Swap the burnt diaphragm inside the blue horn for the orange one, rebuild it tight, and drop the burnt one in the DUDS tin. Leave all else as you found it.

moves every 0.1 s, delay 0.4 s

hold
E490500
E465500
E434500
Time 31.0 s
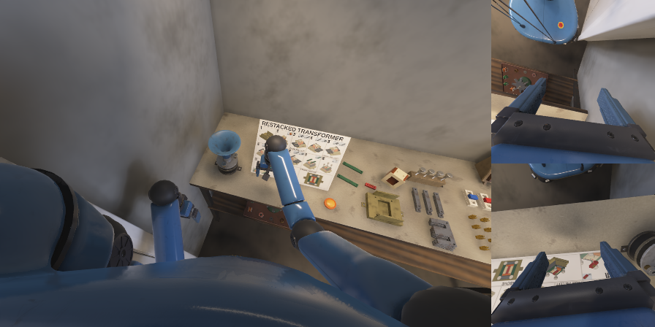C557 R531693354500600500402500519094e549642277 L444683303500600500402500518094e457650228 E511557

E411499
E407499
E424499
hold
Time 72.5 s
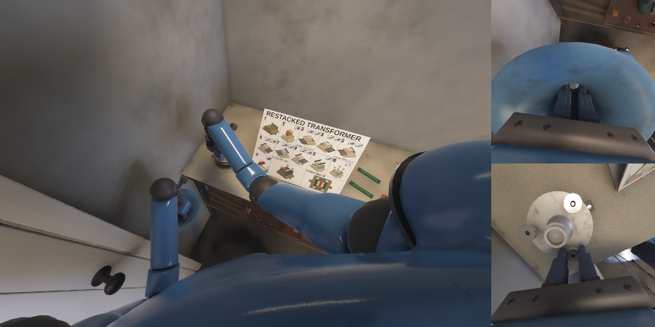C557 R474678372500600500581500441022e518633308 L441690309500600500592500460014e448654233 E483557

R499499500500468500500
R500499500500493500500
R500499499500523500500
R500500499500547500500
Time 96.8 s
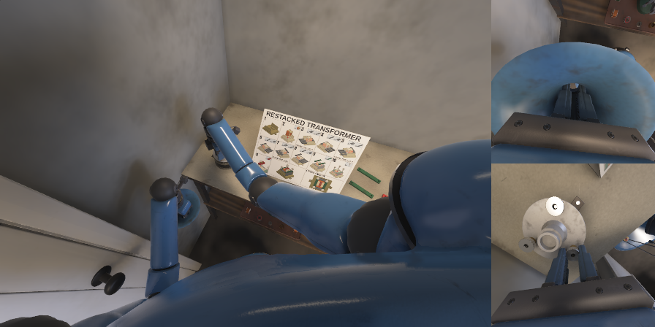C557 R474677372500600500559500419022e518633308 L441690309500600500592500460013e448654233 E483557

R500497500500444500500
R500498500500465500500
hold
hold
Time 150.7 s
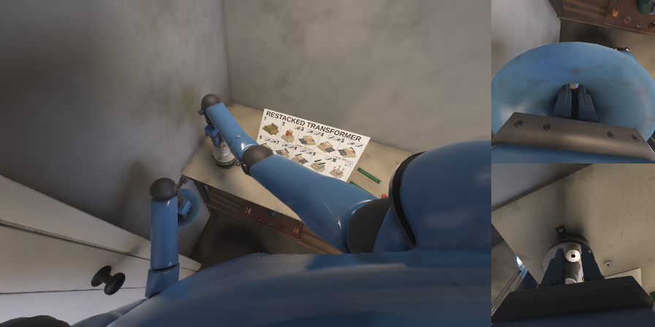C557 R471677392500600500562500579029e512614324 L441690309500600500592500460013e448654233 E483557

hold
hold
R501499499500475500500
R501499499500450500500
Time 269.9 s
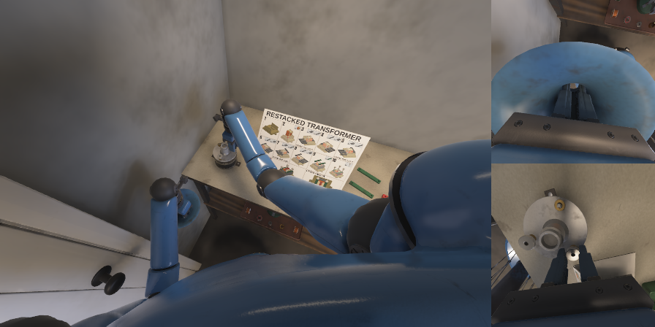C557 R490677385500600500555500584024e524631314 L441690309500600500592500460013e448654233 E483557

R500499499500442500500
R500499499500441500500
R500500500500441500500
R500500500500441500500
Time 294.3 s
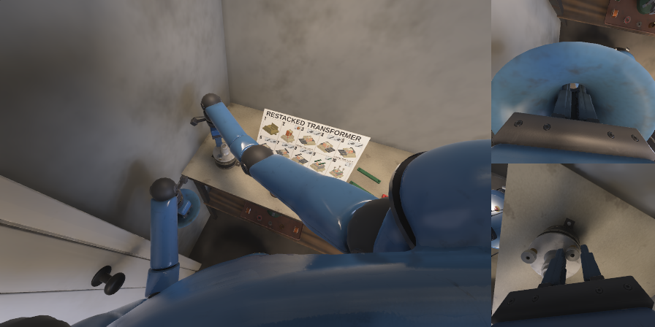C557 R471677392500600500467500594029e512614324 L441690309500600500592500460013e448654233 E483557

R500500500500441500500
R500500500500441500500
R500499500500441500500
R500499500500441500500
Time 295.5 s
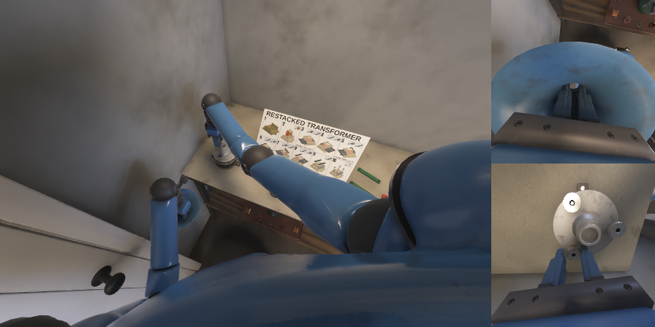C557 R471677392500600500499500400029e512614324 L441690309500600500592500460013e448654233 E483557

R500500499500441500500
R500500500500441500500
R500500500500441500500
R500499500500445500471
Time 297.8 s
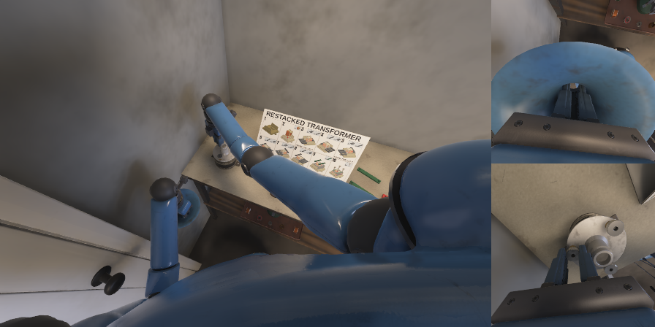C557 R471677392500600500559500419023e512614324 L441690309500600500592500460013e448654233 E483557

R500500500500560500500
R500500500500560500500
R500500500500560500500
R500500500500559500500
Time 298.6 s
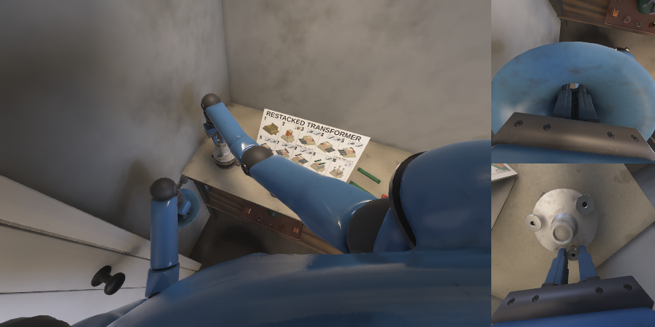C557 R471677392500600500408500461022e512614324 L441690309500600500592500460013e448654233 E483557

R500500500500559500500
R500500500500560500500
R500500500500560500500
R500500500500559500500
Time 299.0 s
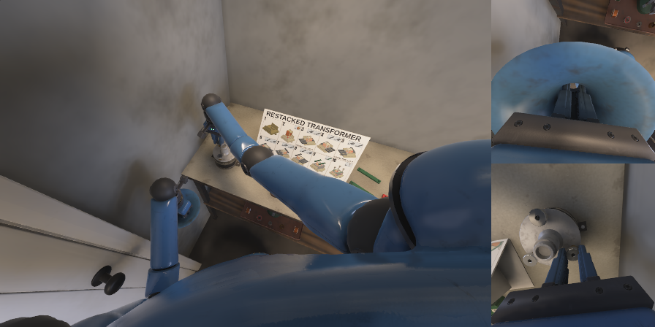C557 R471677392500600500412500547022e512614324 L441690309500600500592500460013e448654233 E483557

R500500500500559500510
R500500500500560500507
R500500500500556500500
R500500500500535500500
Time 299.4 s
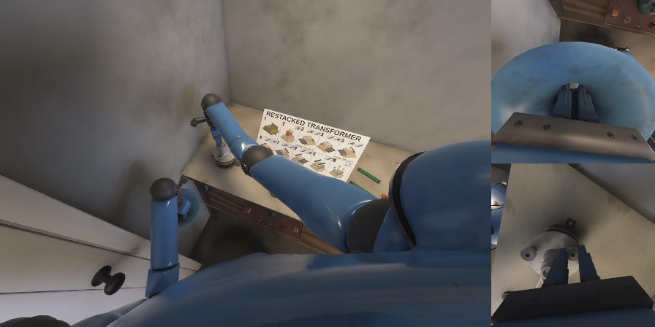C557 R471677392500600500482500598022e512614324 L441690309500600500592500460013e448654233 E483557

R500500500500508500500
R500499500500477500500
R500499500500453500500
R500499500500443500500
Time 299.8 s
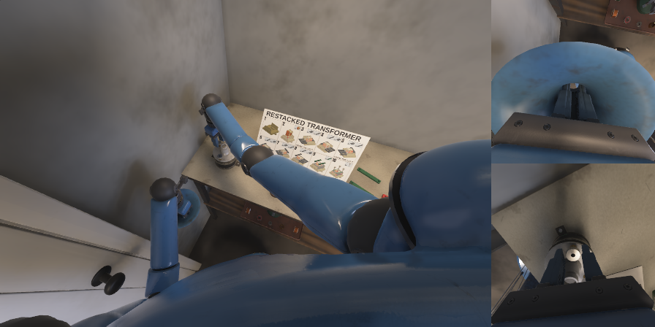C557 R471677392500600500564500577032e512614324 L441690309500600500592500460013e448654233 E483557

R500500500501441500500
R500500500500440500500
R500500500500440500500
R500499500500441500500
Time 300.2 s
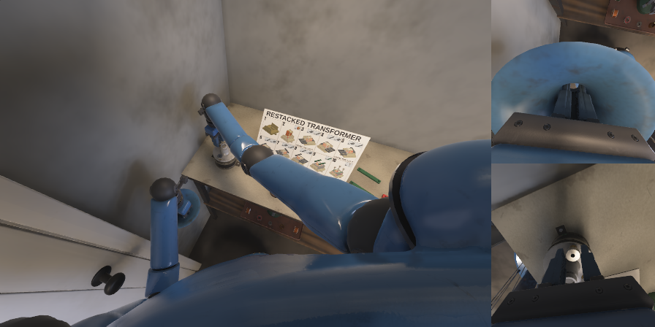C557 R471677392500600500543500590029e512614324 L441690309500600500592500460013e448654233 E483557

R500500499500441500500
R500499500500441500500
R500499500500441500500
R500500500500441500500
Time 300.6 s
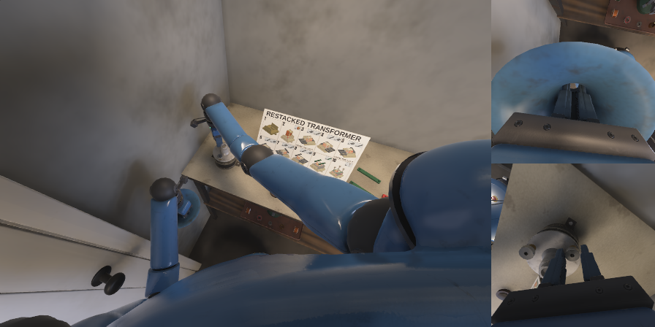C557 R471677392500600500456500590029e512614324 L441690309500600500592500460013e448654233 E483557

R500500499500441500500
R500499499500441500500
R500500500500441500500
R500500500500441500500
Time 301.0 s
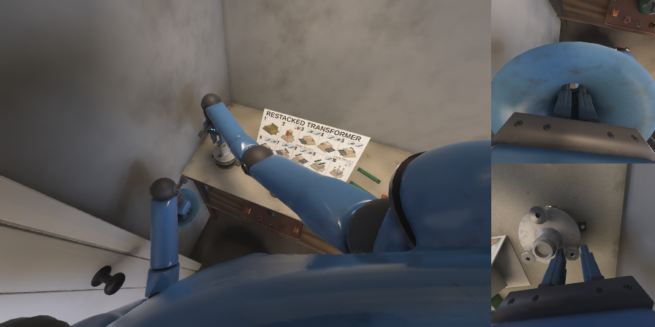C557 R471677392500600500401500511029e512614324 L441690309500600500592500460013e448654233 E483557

R501499500500441500500
R501499500500441500500
R500500500500441500500
R500500500501441500500
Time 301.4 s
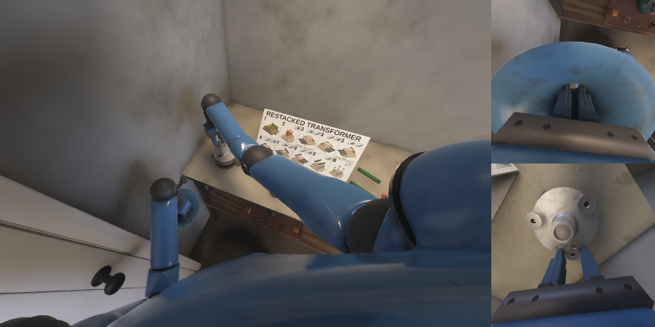C557 R471677392500600500422500438029e512614324 L441690309500600500592500460013e448654233 E483557

R500499499501441500500
R500500499500440500500
R500500500500440500500
R500499500500441500500
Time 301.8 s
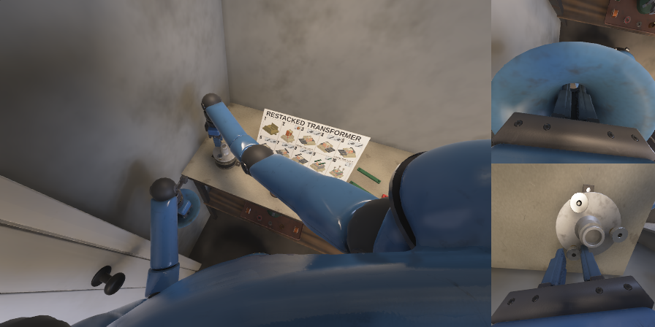C557 R471677392500600499499499400029e512614324 L441690309500600500592500460013e448654233 E483557

R500499500500441500500
R500500500500441500500
R500500499501445500471
R500499499501464500500
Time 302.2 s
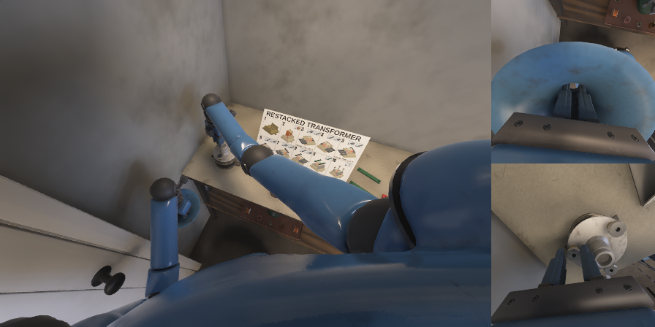C557 R471677392500600500578500437029e512614324 L441690309500600500592500460013e448654233 E483557

R501500499500485500500
R500499499
hold
hold
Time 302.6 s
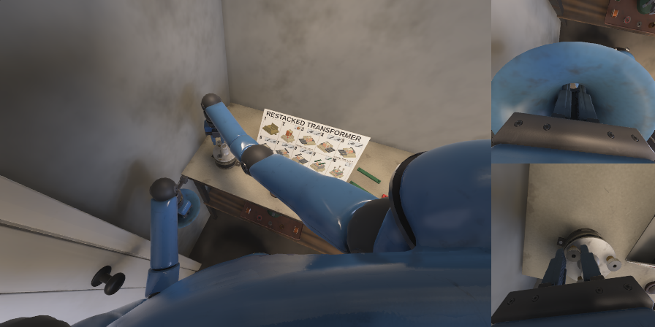C557 R471677392500600500598500519029e512614324 L441690309500600500592500460013e448654233 E483557

hold
hold
R500499499500524500500
R500499499500549500500
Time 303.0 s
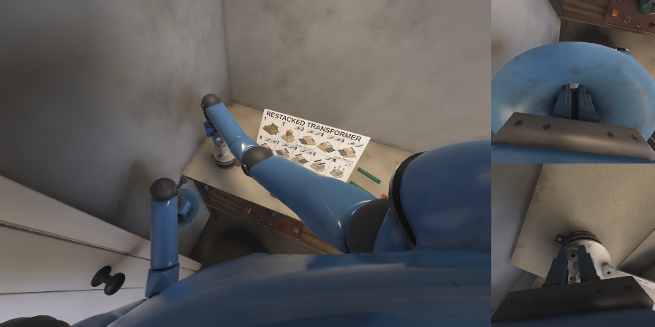C557 R471677392500600500595500531022e512615323 L441690309500600500592500460013e448654232 E483557

R500499499500559500500
R500499499500560500500
R500499499500559501500
R500499499500559501500
R500499499500560500500
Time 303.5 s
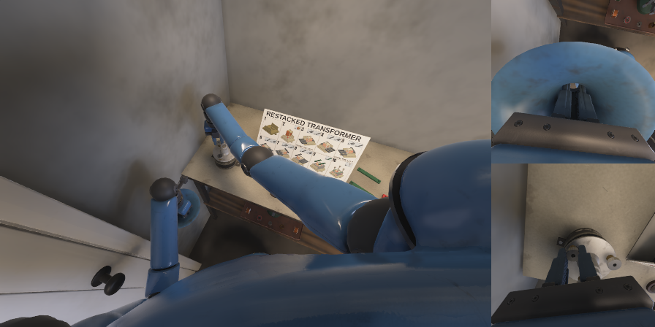C557 R471677392500600500599500485022e512614323 L441690309500600500592500460013e448653233 E483557

R500499499500560500500
R499499500500559500500
R499499500500559500500
R499499500500560501500
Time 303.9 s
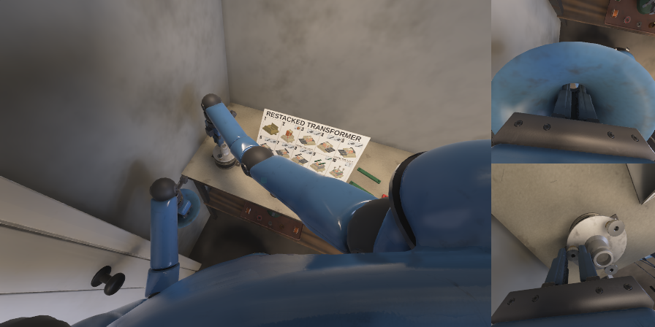C557 R471677392500600500559500419022e512615323 L441690309500600500592500460013e448653233 E483557

R500499500500560500500
R500499500500559500500
R500499500500559500500
R500499500500560500500
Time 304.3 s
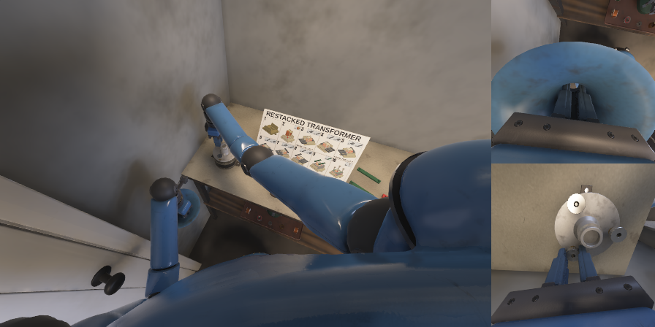C557 R471677392500600500474500403022e512614324 L441689309500600500592500460013e448654233 E483557

R500499500500560500500
R500499500500559500500
R500499500500559500500
R500499500500560500500
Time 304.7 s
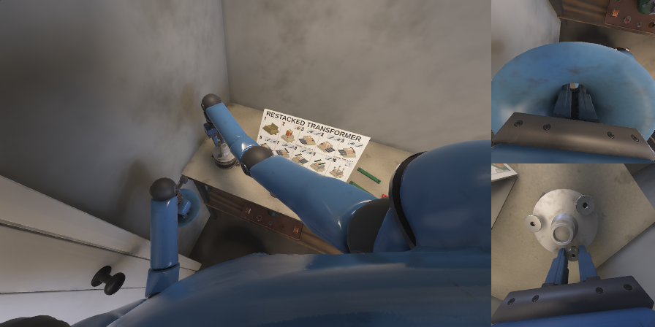C557 R471677392500600500404500471022e512614324 L441690309500600500592500460013e448654233 E483557

R500499500500560500500
R500499500500560500500
R501499500500560500500
R501499500500559500500
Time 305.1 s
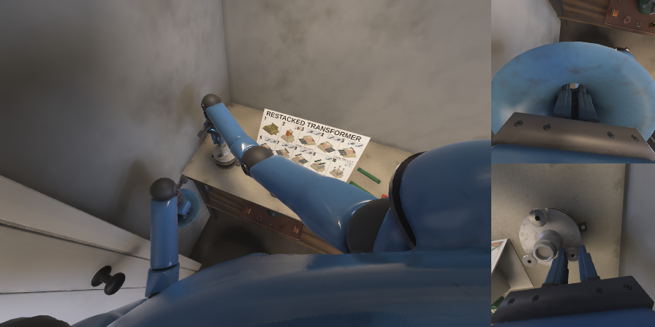C557 R471677392500600500412500547022e512614324 L441690309500600500592500460013e448654233 E483557

R501499500500559500510
R501499500500560500507
R501499500500556500500
R501499500500535500500
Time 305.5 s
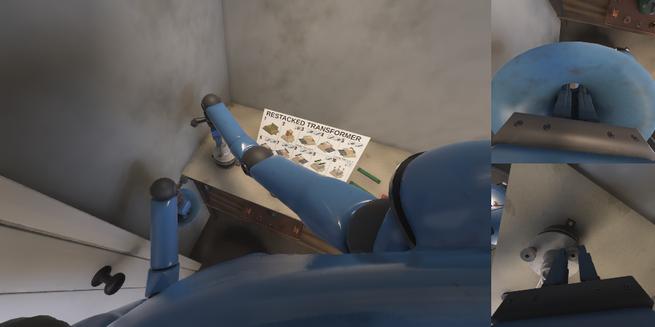C557 R471677392500600500482500598022e512614324 L441690309500600500592500460013e448654233 E483557

R500499500500508500500
R499500500500477500500
R499500500500453500500
R500500500500443500500
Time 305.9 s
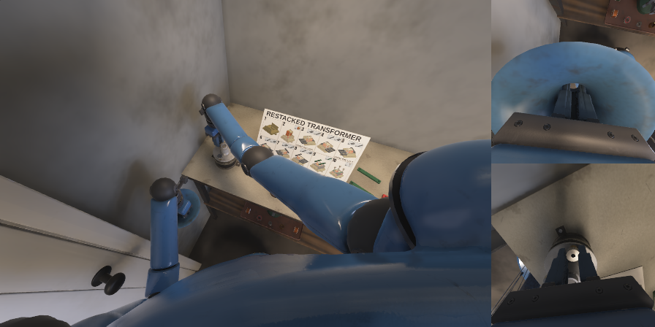C557 R471677392500600500564500577023e513615324 L441690309500600500592500460013e448654233 E483557

R500500500500441500500
R500500499500440500500
R500499499500440500500
R500499500500441500500
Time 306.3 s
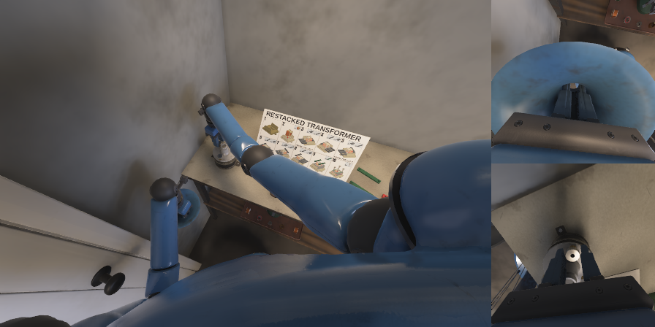C557 R471677392500600500543500590029e512614324 L441690309500600500592500460013e448654233 E483557

R500499500500441500500
R500500500500441500500
R500500499500441500500
R500499499500441500500
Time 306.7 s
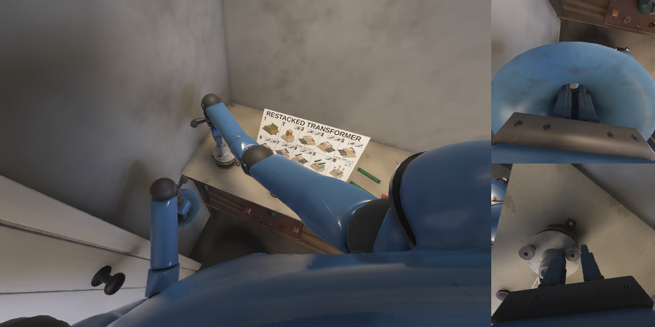C557 R471677392500600500456500590029e512614324 L441690309500600500592500460013e448654233 E483557

R500500499500441500500
R500500500500441500500
R500500500500441500500
R501499500500441500500
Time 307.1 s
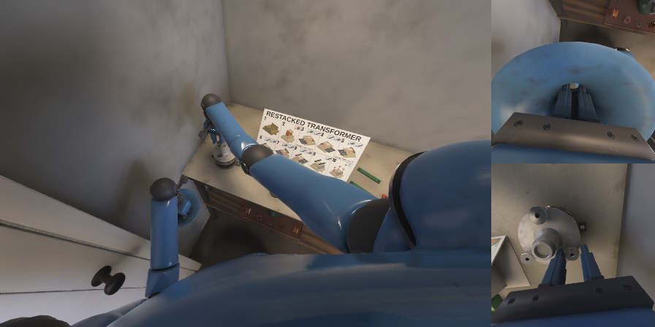C557 R471677392500600500401500511029e512614324 L441690309500600500592500460013e448654233 E483557

R501499500500441500500
R500500500500441500500
R500500500500441500500
R500499499500441500500
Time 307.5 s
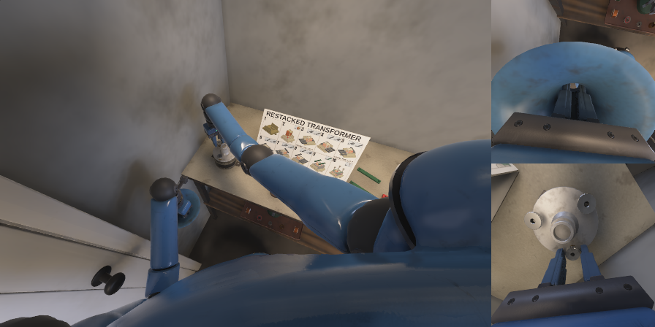C557 R471677392500600500422500438029e512614324 L441690309500600500592500460013e448654233 E483557

R500499499500441500500
R500500500500441500500
R500500500500441500500
R500499500500441500500
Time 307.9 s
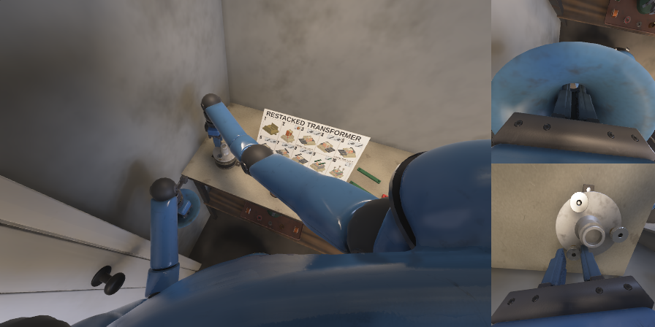C557 R471677392500600500510500401029e512614324 L441690309500600500592500460013e448654233 E483557

R500500499500441501500
R500500500500440501500
R501500500500444500471
R501499499501464500500
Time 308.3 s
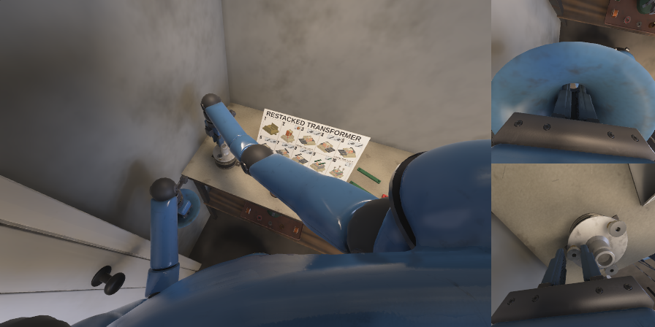C557 R471677392500600500577499437029e512613324 L441690309500600500592500460013e448654233 E483557

R500499498500485500500
R500500499500496500500
R500499500
hold
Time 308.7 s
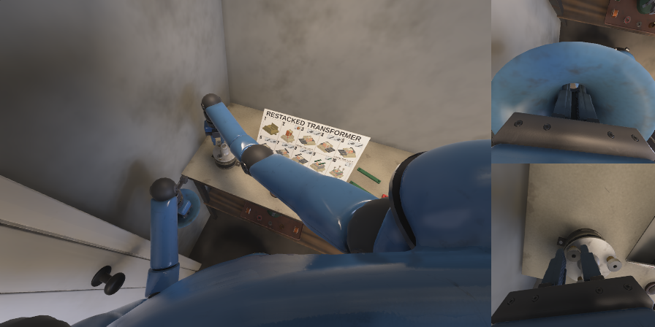C557 R471677392500600500598500519029e512614324 L441690309500600500592500460013e448654233 E483557

hold
hold
hold
R500500500500525500500
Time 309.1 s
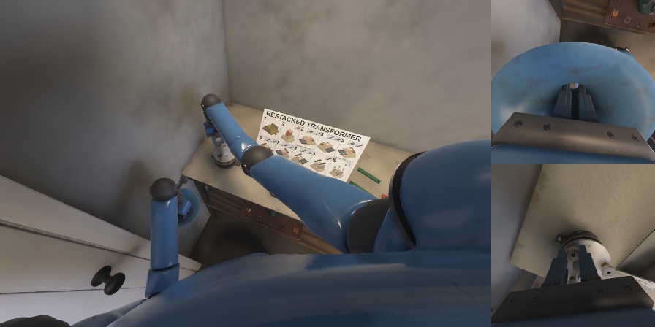C557 R471677392500600500595500532023e512614324 L441690309500600500592500460013e448654233 E483557

R500500500500550500500
R500500500500559500500
R500500500500559500500
R500500500500559500500
R500500500500560500500
R500500500500560500500
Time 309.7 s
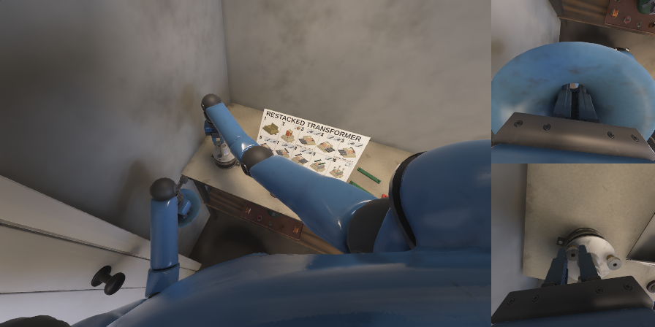C557 R471677392500600500600500496023e512614324 L441690309500600500592500460013e448654233 E483557

R500500500500559500500
R500500500500559500500
R500500500500560500500
R500500500500560500500
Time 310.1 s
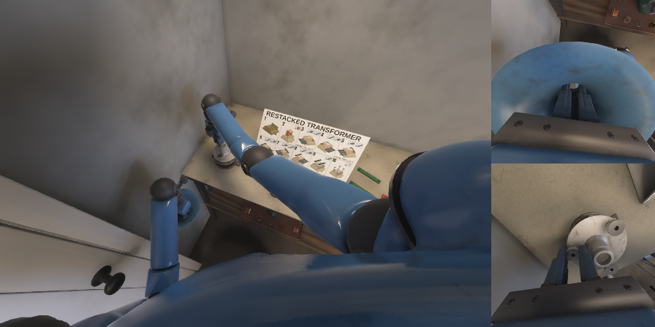C557 R471677392500600500559500419023e512614324 L441690309500600500592500460013e448654233 E483557

R500500500500559500500
R500500500500559500500
R500500500500560500500
R500500500500560500500
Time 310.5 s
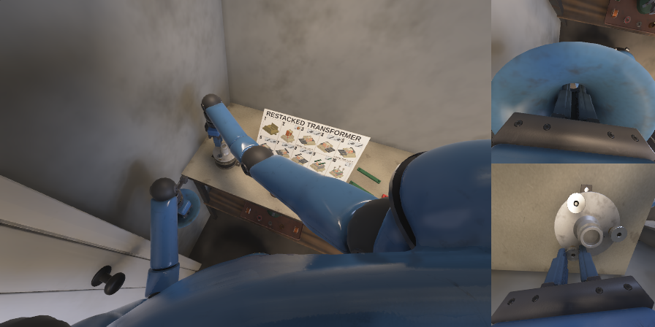C557 R471677392500600500473500404023e512614324 L441690309500600500592500460013e448654233 E483557

R500500500500559500500
R500500500500559500500
R500500500500560500500
R500500500500560500500
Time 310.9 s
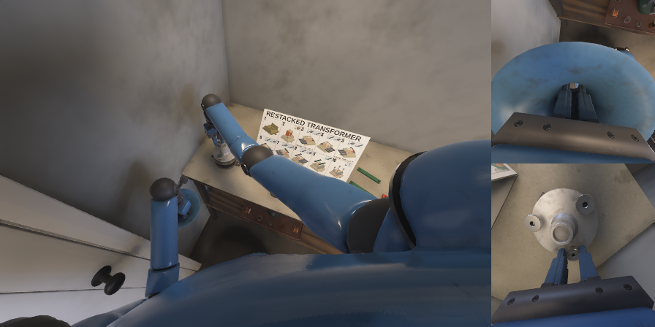C557 R471677392500600500408500461023e512614324 L441690309500600500592500460013e448654233 E483557

R500500500500560500500
R500500500500559500500
R500500500500559500500
R500500500500560500500
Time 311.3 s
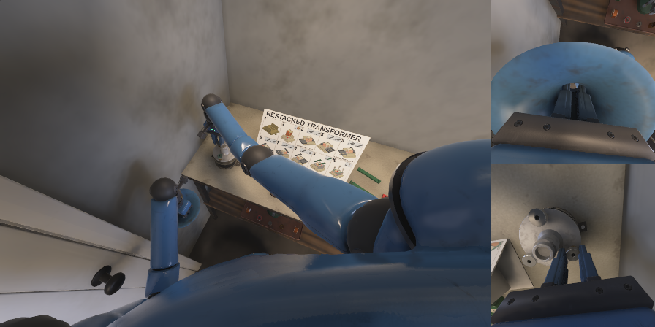C557 R471677392500600500412500547023e512614324 L441690309500600500592500460013e448654233 E483557

R500500500500560500510
R500500500500559500506
R500500500500555500500
R500500500500535500500
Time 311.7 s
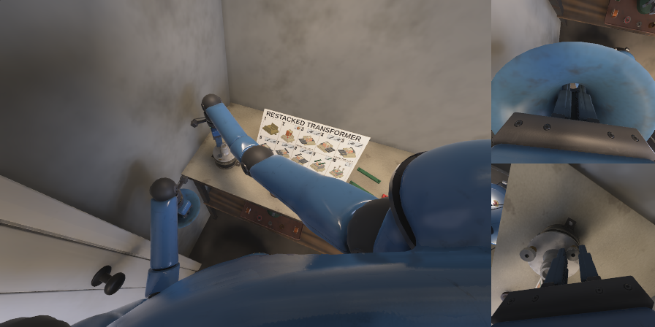C557 R471677392500600500482500598023e512614324 L441690309500600500592500460013e448654233 E483557

R500500500500509500500
R500499500500477500500
R500499500500453500500
R500499500500443500500
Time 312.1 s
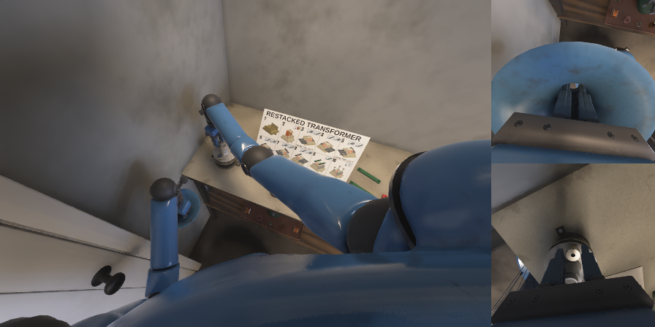C557 R471677392500600500564500577033e512614324 L441690309500600500592500460013e448654233 E483557

R500500500500441500500
R500500500500440500500
R500499500500440500500
R500499500500441500500
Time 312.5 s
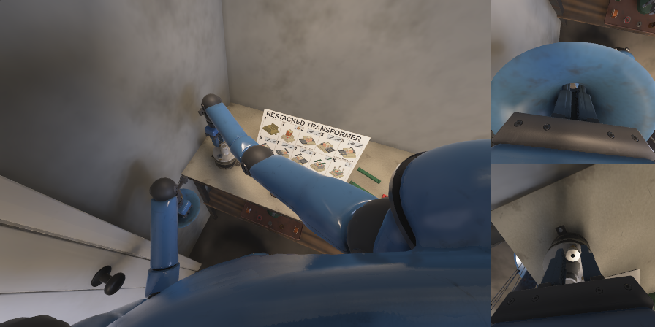C557 R471677392500600500543500590029e512614324 L441690309500600500592500460013e448654233 E483557

R500500500500441500500
R500500499500441500500
R500499499500441500500
R500500500500441500500
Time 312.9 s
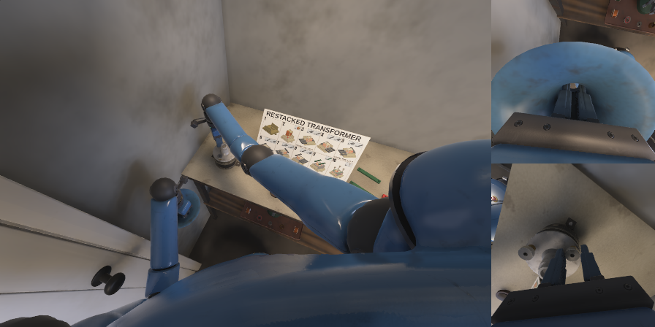C557 R471677392500600500456500590029e512614324 L441690309500600500592500460013e448654233 E483557

R500500500500441500500
R500499500500441500500
R500499499500441500500
R500500499500441500500
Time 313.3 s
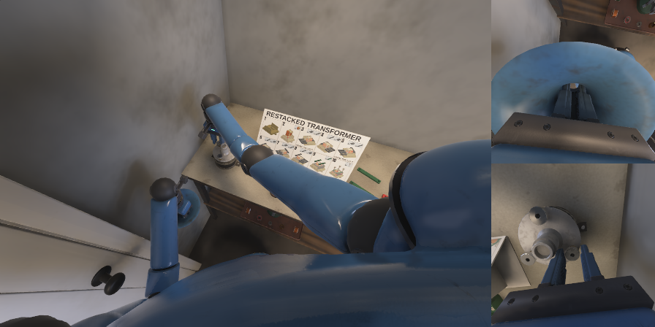C557 R471677392500600500403500522029e512614324 L441690309500600500592500460013e448654233 E483557

R500500500500441500500
R500499500500441500500
R501499500500441500500
R501500499500441500500
